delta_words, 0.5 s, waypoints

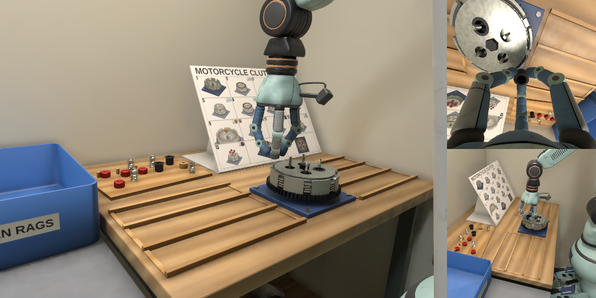R 110 155 630, -1 100 0, -91 -1 -41, 17, tips 0 -17 147, 14 8 147, -14 8 146. Base. Camera 258, 1 24 97, 100 -4 0

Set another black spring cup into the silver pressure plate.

R right 64 up 9 near 15 cw 1 close 15t500505498i494494496m505498498 B500500500
